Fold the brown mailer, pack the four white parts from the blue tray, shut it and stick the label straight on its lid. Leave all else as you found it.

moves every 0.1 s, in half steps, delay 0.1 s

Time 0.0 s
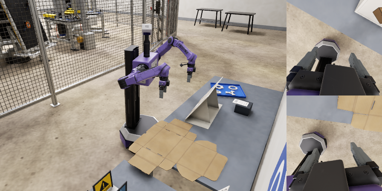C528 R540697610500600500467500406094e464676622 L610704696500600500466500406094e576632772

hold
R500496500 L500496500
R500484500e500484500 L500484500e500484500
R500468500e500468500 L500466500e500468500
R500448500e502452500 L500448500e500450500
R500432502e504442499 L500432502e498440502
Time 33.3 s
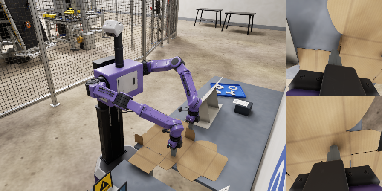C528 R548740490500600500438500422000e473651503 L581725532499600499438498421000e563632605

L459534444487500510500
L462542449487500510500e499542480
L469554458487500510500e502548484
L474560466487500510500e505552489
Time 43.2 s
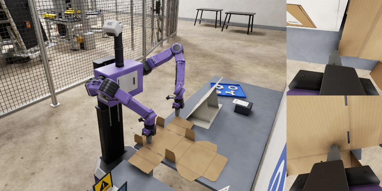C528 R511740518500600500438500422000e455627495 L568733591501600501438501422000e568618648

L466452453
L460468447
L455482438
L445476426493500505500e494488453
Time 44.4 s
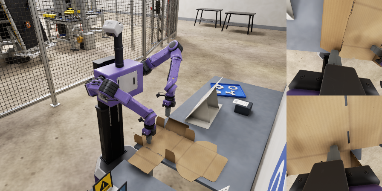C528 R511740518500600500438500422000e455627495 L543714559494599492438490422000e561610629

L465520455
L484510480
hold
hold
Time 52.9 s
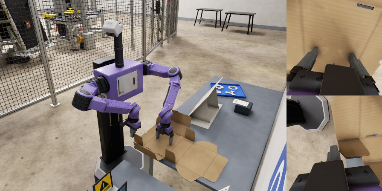C528 R484730522496600503578505438000e422637482 L536740522500600500422500562093e558647593

R511488491
R513484490
R516482488
R518480486
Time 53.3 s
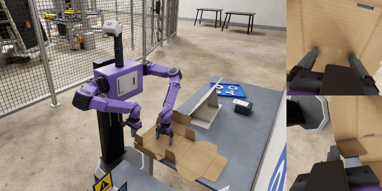C528 R485728521496600503578505438000e423635482 L536740522500600500422500562093e558647593

R520480482
R521480480
R525480479
R525480477
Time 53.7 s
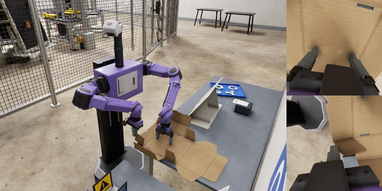C528 R487725520495600504578506438000e423634483 L536740522500600500422500562093e558647593

R529480477
R529484475
R529486475e510500501
R529490475
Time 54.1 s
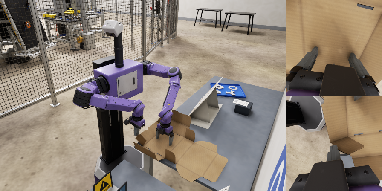C528 R491722517495600504578506438000e424633483 L536740522500600500422500562093e558647593

R532494474
R534496472
R536500470
R538502469
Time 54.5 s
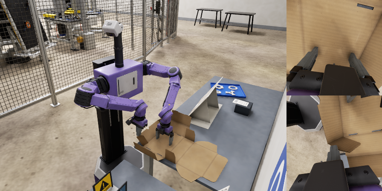C528 R494720514495600504578506438000e425633483 L536740522500600500422500562093e558647593

R539506467
R541510465
R543516465
R543520465e530516500
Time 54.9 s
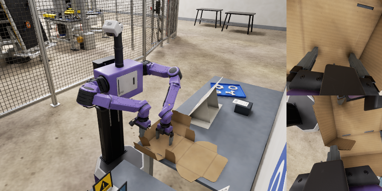C528 R499719510496600503578505438000e428632484 L536740522500600500422500562093e558647593

R539522467e528518500
R534518470e522518499
R529486475498500498500e510500501
R529454475495500493500e498486504
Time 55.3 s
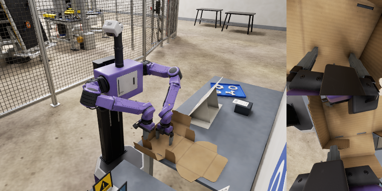C528 R505721506496600503578505438000e433634484 L536740522500600500422500562093e558647593

R554444458491500489500
R582454438488500484500
R605474421486500484500
R618486412486500482500e561514512
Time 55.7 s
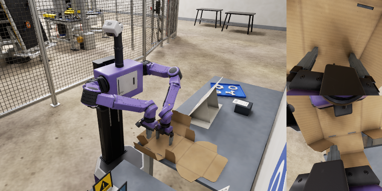C528 R511714501500600500578500438000e434632484 L536740522500600500422500562093e558647593

R620494408486500484500e569526513
R621500406488500484500
R621502404490500487500
R619506404492500487500
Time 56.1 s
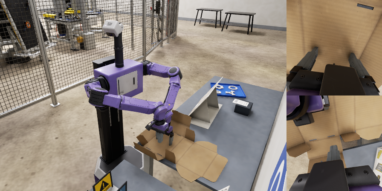C528 R529712488508599493578489438000e444635486 L536740522500600500422500562093e558647593

R619506404492500487500
R614506410491500489500e591554546
R585504432
R551504460
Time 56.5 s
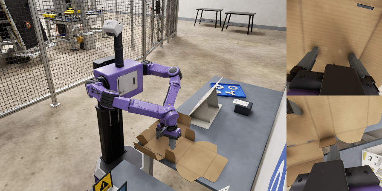C528 R546712474514598489577482439000e458641492 L536740522500600500422500562093e558647593

hold
R509504491
R505504495498500498500
hold
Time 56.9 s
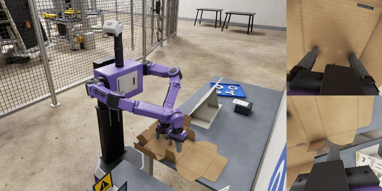C528 R552712469516598487577480439000e463645495 L536740522500600500422500562093e558647593

hold
hold
hold
hold
R502504496
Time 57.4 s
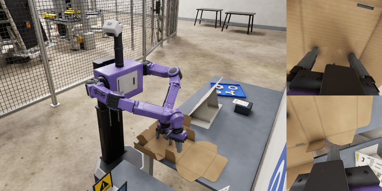C528 R553713469516598487577479439000e463645495 L536740522500600500422500562093e558647593

R503506494
hold
hold
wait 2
R505530495504500502500
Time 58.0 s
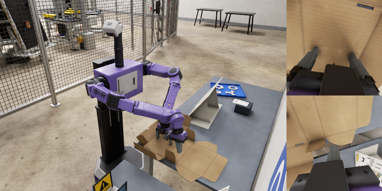C528 R553713469516598487577479439000e463645495 L536740522500600500422500562093e558647593

R509558495505500507500
R506582497507500509500
R504590502507500509500
R493580509505500507500
